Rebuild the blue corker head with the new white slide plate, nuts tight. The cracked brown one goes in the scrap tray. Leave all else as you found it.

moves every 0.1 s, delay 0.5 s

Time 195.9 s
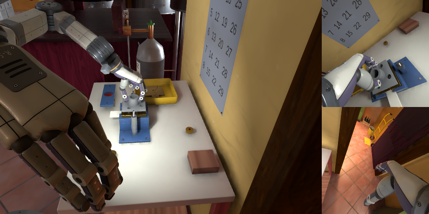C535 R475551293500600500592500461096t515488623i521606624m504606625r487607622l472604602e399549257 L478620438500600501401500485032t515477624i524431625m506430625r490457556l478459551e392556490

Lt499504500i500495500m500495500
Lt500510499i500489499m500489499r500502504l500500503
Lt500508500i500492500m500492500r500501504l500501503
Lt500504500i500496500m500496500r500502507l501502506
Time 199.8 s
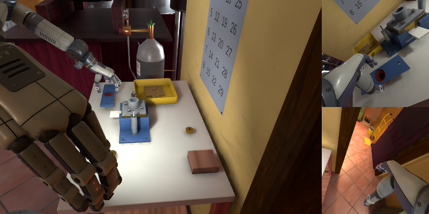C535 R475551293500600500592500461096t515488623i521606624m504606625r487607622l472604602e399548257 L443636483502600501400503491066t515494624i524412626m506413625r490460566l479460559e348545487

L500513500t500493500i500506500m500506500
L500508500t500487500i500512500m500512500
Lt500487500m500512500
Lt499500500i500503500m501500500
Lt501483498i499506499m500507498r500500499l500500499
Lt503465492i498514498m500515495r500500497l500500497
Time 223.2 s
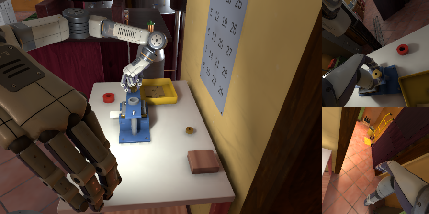C535 R475551293500600500592500461096t515488623i521606624m504606625r487607622l472604602e399548257 L476619459501600500595499531023t516472624i525435625m506433625r490457556l478458551e423559476

L499499500499437500500m500501500r500503504l500501503
L499500500499438500500i500501500r500502504l501502503e446516523
L499500500499437500500
L500500499499438499500
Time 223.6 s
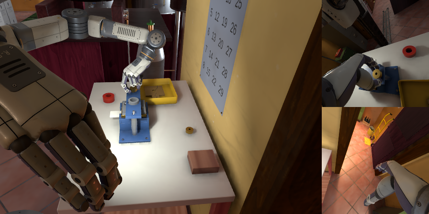C535 R475551293500600500592500461096t515488623i521606624m504606625r487607622l472604602e399548257 L476619459501600500579499561032t516476624i525430626m506429625r490457556l478458551e420560478

L499499500500438499500r500500502l500500501e447513512
L499499499500442499500r500499501l500499501
L500499499500446499500r500499501
L500500499499451499500r500499501l500499501
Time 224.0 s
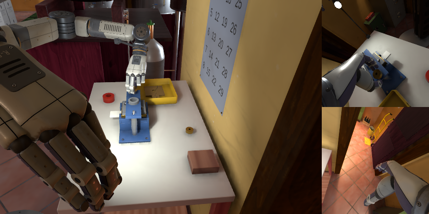C535 R475551293500600500592500461096t515488623i521606624m504606625r487607622l472604602e399548257 L476619459500600501508499600038t515479624i524426625m506427625r490460562l478461556e402564487

L500500499499453499500e483492502
L500500499500454500500l500500501e491500501
L500500500500455500500
L501499500500453500500e511502499
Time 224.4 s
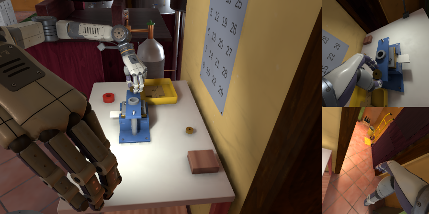C535 R475551293500600500592500461096t515488623i521606624m504606625r487607622l472604602e399548257 L476619459499600501433499574037t515479624i524427625m506427625r490461565l479462558e382569491

L501501500500450500500
L501500500500446500500
L501500500500441500500
L501500501500439500500
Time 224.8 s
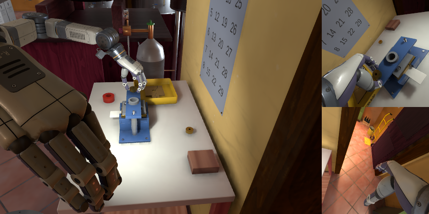C535 R475551293500600500592500461096t515488623i521606624m504606625r487607622l472604602e399549257 L476619458500600500402500521037t515479624i524427625m506427625r490460566l479461559e375567492

L501500500501437500500
L500501500501437501500
L500500500501437502500
L500500500500444502500
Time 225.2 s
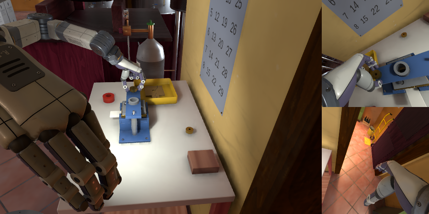C535 R475551293500600500592500461096t515488623i521606624m504606625r487607622l472604602e399548257 L476619458500600500409500458037t515479624i524427625m506427625r490460566l478461560e382566492

L500500500500452501500
Re500500501 L499500500500458501500t500498500i500502500m500502500e526490484
L499500500500469501500t500495500i500509500m500505500
L500498500500483501500i500507500
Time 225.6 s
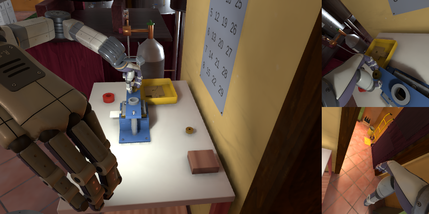C535 R475551293500600500592500461096t515488623i521606624m504606625r487607622l472604602e399548257 L476619459501600499468500405037t515479624i524427625m506427625r490460566l478461560e403563487

Lt499496500m500505500
Lt499496500i500499500m500505500
Lt500496500m500501500
Lt501491498i499506499m500504498r500500499l500500499
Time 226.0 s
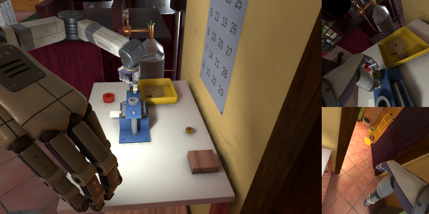C535 R475551293500600500592500461096t515488623i521606624m504606625r487607622l472604602e399548257 L476620459501600500534500406037t515479624i524428625m506427625r490460566l478461560e417561480

Lt502478493i498513497m499511495r500500497l501500497
L500501500500507500500t502481494i498511497m499511496
L500501500500527500500t502480493i498512497m499511496r500500497l501499497
L500500500500548499500t502476492i498513496m500512496r500500497l501499497
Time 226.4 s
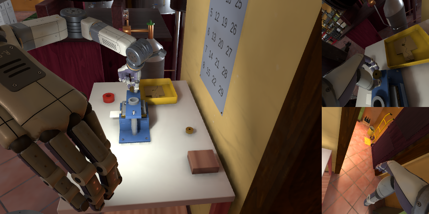C535 R475551293500600500592500461096t515488623i521606624m504606625r487607622l472604602e399548257 L476619459500600500548500412027t515474625i524432625m506433626r490460566l478461560e420559478

L500500500500559500500t502474490i498514495m500513494
L500500501500562500500t502472489i498515495m500514494r500500497l500500498e450518523
L500500501500562500500i498515495r500500497l500500498
L500500500500562500500t502468487i497516495m500515494l500500498
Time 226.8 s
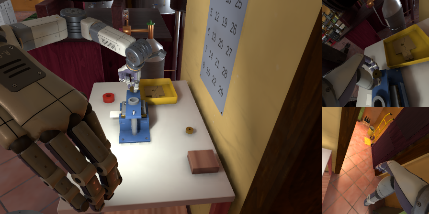C535 R475551293500600500592500461096t515488623i521606624m504606625r487607622l472604602e399548257 L476619459500600500542500409023t516472624i524434625m505434625r490460563l479461557e419559478

L500500500500562500500t502467485i497517494r500499497l500499498e440522515
L500500501500562500500t502469487i497516495m501515494
L501500501499559499500t501471488i498515495m501514494l500499499
L501501501499557499500t501473489r499499499l500499499e467488505
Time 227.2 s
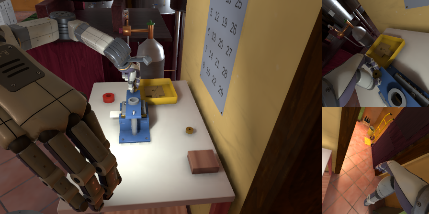C535 R475551293500600500592500461096t515488623i521606624m504606625r487607622l472604602e399548257 L476619458499600500467500406022t516472624i524435625m505434624r490460560l479460554e406564485

L501500500499552500500t501474490i498514496m500513495e482477504
L501500500499547500500t501475491i497513496m501512496r499499499
L501500500499545500500r500498499
L501500500499545499500t500476491i498512496m501511495e509505499
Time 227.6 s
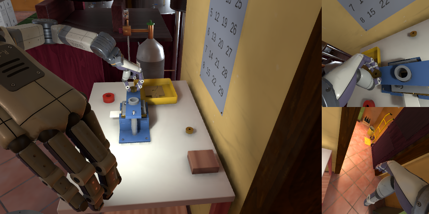C535 R474551293500600500592500461096t515488623i521606624m504606625r487607622l472604602e399548257 L476619458499600501409499459022t516471624i524435625m505434625r491459557l479459552e384571491

L501500500500546499500t500477492m500511496
L501500500500549500500t500478493i498511497
L501500500500555501500m500510496
L501501500500561501500
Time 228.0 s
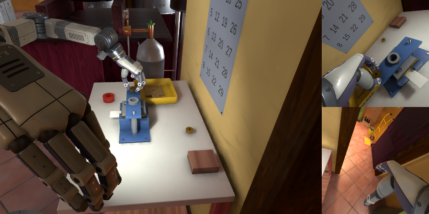C535 R475551293500600500592500461096t515488623i521606624m504606625r487607622l472604602e399549257 L476619458499600500403499525022t516472624i524435625m506434625r490458556l478458551e376566492

L501500500500563500500
L501500500500563500500t500476492m500511496
L501500500500563501500t500475491i498512496
L501500499501563501500t500475491i498513496
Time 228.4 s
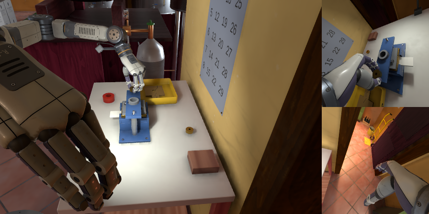C535 R474551293500600500592500461096t515488623i521606624m504606625r487607622l472604602e399548257 L476619459500600500435500576023t516472624i525435625m506434625r490457556l478458551e381568492

L501500499501563501500m500512495e550489473
L501500499501563501500
Re500499500 L500500499501564501500e535490476
L500500499501554501500t500486496i498507498m500507498
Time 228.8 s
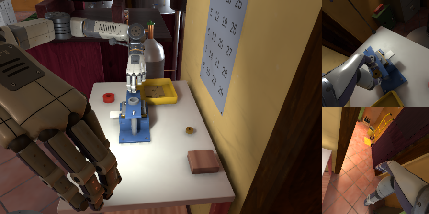C535 R475551293500600500592500461096t515488623i521606624m504606625r487607622l472604602e399548257 L476619459501600500511500599023t516472624i524435625m506434625r490457556l478458551e400564488

L500500499501531501500t500499500i500501500m500501500
L500500499501501501500t500502500i500498500m500498500
L500500500501470500500t499504500i500496500m500496500
L500500501501449500500t498506500i499493500m500493500r500501502l500501501
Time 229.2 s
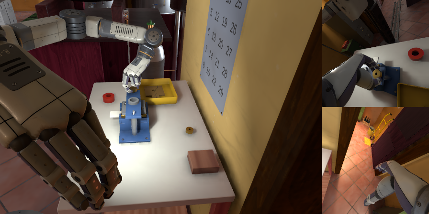C535 R475551293500600500592500461096t515488623i521606624m504606625r487607622l472604602e399548257 L476619459501600499580500559022t516472624i525435625m507434625r490457556l478458551e418560479

L500500501501439501500i499494500m500495500r500502504l500501504
L499500501500437501500t499503500i499496500r500504505l500501503
L499500501500437500500i499499500r500502506l501501505
L499500501500438500500r500500504l500500503e447513524
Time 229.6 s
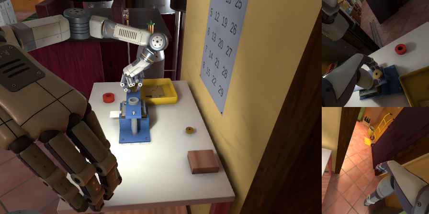C535 R475551293500600500592500461096t515488623i521606624m504606625r487607622l472604602e399548257 L476619458500600499594500533027t517474624i525433626m507432625r490457556l478458551e424559475

L499500500500438500500i500501500r500499503l500500503
L499500500500437500500r500500502l500500502e442516518
L499500500500436500500r500500502
L499499500499439499500r500500502
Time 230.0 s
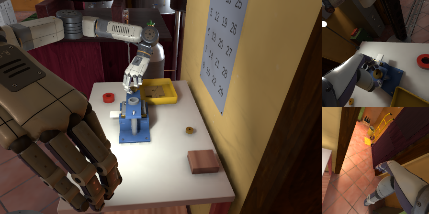C535 R475551293500600500592500461096t515488623i521606624m504606625r487607622l472604602e399548257 L476620458500600500544500590038t515479624i524426626m507427625r490460560l478460554e414561482

L499500499500446499500l500500501e461501506
L500500499500451499500
L500500499500454499500
L500500500500455500500l501501501e490494501
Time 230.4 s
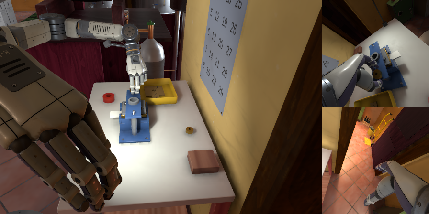C535 R475551293500600500592500461096t515488623i521606624m504606625r487607622l472604602e399548257 L476620459499600501464499593037t515479624i524427626m507427625r490460564l478460558e394566490

L499500499500455500500e497502500
L500500500500453500500
L501500500500451499500
L501500500500448500500e528500497
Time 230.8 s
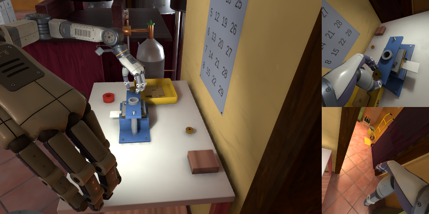C535 R475551293500600500592500461096t515488623i521606624m504606625r487607622l472604602e399548257 L476620459500600500412500547037t515479624i524427626m507427625r490459566l478460559e378567492

L501500500500443500500
L501500500500439500500
L501500500501437500500
L501500500501438501500
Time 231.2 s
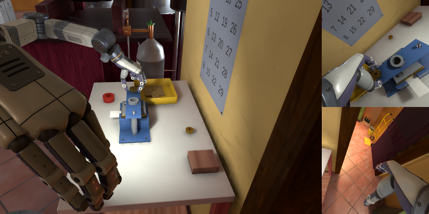C535 R475551293500600500592500461096t515488623i521606624m504606625r487607622l472604602e399548257 L476619459500600500401500489037t515479624i524427626m507427625r490459566l479461560e376566492

L501500500500437501500
L500501500500441501500
L499500500500450501500
L499500500500458502500
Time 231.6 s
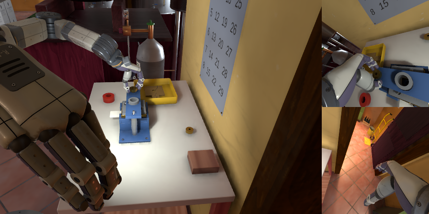C535 R475551293500600500592500461096t515488623i521606624m504606625r487607622l472604602e399548257 L476619458501600499435500424037t515479624i524427626m507427625r490459566l479461560e390565490

Re500500501 L500500500500465501500t500495500i500506500m500507500e522492486
L500500500500477501500m500510500
L501499500500490500500i500506500m500505500
Lt500496500i500505500m500499500
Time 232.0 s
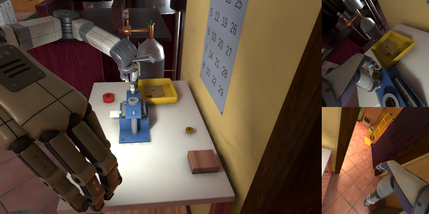C535 R475551293500600500592500461096t515488623i521606624m504606625r487607622l472604602e399548257 L476620459501600500509500400037t515479624i524427626m507427625r490459566l479461560e411562483

L500500499500500500500t500499500i499501500m500502500
Lt501485496i498508498m499510497r500500498l500500498
Lt502474491i498514495m499515494r500500497
Lt502477493i498513496m499512495l501500497
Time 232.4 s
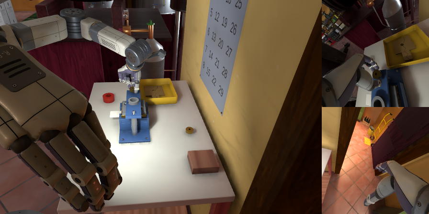C535 R475551293500600500592500461096t515488623i521606624m504606625r487607622l472604602e399548257 L476619459500600500547500412028t515475624i524432626m507433626r490459566l479461560e419559478

L500500500500514500500t503475491i498514495m500513494r500500497
L500500500500537500500m500512495r500500497l501499497
L500500500500555500500
L500500500500561500500t503474491m499513495r500500497l500500498
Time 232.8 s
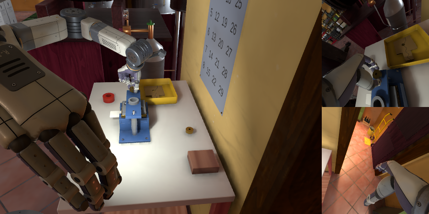C535 R475551293500600500592500461096t515488623i521606624m504606625r487607622l472604602e399548257 L476619459500600500548500412024t515473624i523434626m506434626r490459565l479461559e420559478

L500500500500562500500t503471489i498516495m499515494l500500498e448518523
L500500500500562500500t502477492i499513496m500512495r500499497l500500498
L500500500500562500500t502476492l500499498
L500500500500563500500t502479493i499511496m500510496r499499498l500499498e441520513
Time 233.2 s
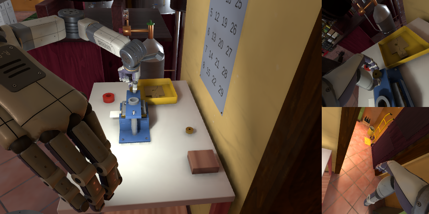C535 R475551293500600500592500461096t515488623i521606624m504606625r487607622l472604602e399548257 L476620459500600500520500402023t515472624i523434625m506435625r490460561l479460555e417560480

L500500500500561499500r499499498
L500500500499558499500t501477492i498512496m499511496l500499499e458499506
L500500500499554500500t502472489i498515495m500513494r500499499e473480505
L500500500500550500500t502471489m500514494r500498499
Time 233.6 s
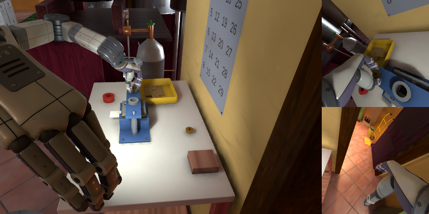C535 R475551293500600500592500461096t515488623i521606624m504606625r487607622l472604602e399548257 L476620459499600500442499418023t515473624i524435625m506435625r491459558l479460553e398566488

L501500500500547499500t503469488i497518495m500516494
L501500500499546499500
L501500500500545499500
L501500500500546500500t502473491i498515495m500513495e522508497
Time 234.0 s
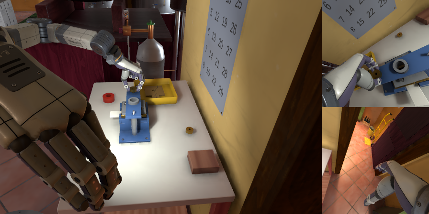C535 R475551293500600500592500461096t515488623i521606624m504606625r487607622l472604602e399548257 L476620459499600500401499484023t515472624i524434625m506435625r490458556l478459551e378571492

L500501500500552500500t500477493i498513496m500511496
L500501500500558500500t500481495i498511497m500509497
L500501500500562500500t499484495i498509497m499508497
L500501500500563501500t499486496i499508497m499507497
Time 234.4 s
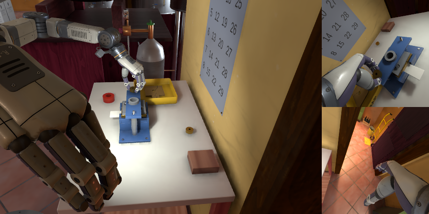C535 R474551293500600500592500461096t515488623i521606624m504606625r487607622l472604602e399548257 L476620459500600500410500544022t516473624i524435626m506436625r490457556l478459551e376566492

L501501500501564501500t499487497m500506498
L501500500501564501500t499483495i499510497m500508497
L500500500501564500500t500475492i498514496m500512495
L500500500501563501500t501473490i497516495m499513494
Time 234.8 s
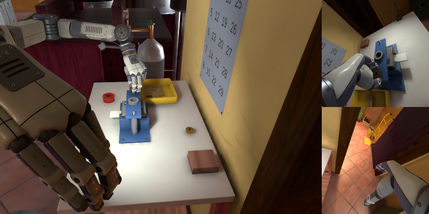C535 R475551293500600500592500461096t515488623i521606624m504606625r487607622l472604602e399548257 L476619459501600500459500591023t516473624i524435626m507435626r490457556l478459551e387567491

L500500500501563501500
L500500500501562501500t501477492i498513496m499511495
L500500500501545501500t500491498i500506499m500505499
L501500499502521501500t500501500i501500500m501499500
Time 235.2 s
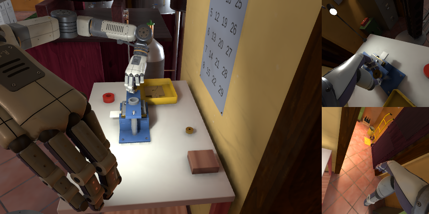C535 R475551293500600500592500461096t515488623i521606624m504606625r487607622l472604602e399548257 L476620459501600500539500592023t516473624i524434625m506435626r490457556l478459551e408562485

L500500500502488501500t500503500i500497500m501497500
L500501500501460500500t499505500i500496500m501495500
L500501501500443500500t499507500i499493500m500492500r500502504l500500502
L499500502500438500500i499495500m500494500r500501503l500501503
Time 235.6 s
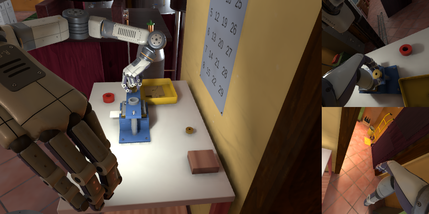C535 R475551293500600500592500461096t515488623i521606624m504606625r487607622l472604602e399548257 L476620459501600499593500536023t516472624i524434625m506436625r490457556l478459551e422560477

L499499501500437501500t500502500r500502507l501502506e458507525
Re500501500 L499499500500438500500r500501504l501502505e451512526
L499500500500437500500t500499500r500500504l500500503
L499500500499437499500i500501500r500500502l500500502
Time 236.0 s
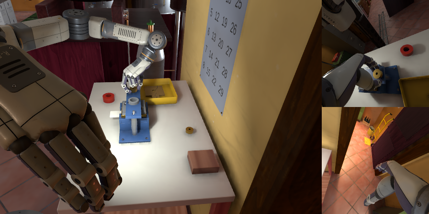C535 R475551293500600500592500461096t515488623i521606624m504606625r487607622l472604602e399548257 L476620458501600500584499555031t516477624i525431626m507431626r490457556l478459551e422560476

L499500500500436500500r500500502l500500502e441512517
L499500500500437500500
L500499499500443499500r500500502
L500500499500448499500r500501501e465498505
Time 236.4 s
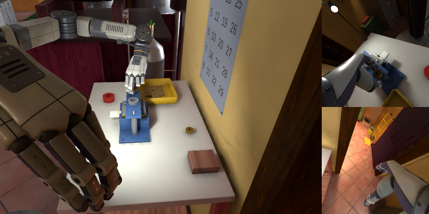C535 R475551293500600500592500461096t515488623i521606624m504606625r487607622l472604602e399548257 L476620459500600501517499599039t515480624i524427626m507427626r490459562l479461557e407563485

L500500499500452499500r500501501
L500500499500455499500
L499500500500455500500e491496501
L500500499500455500500e500505500
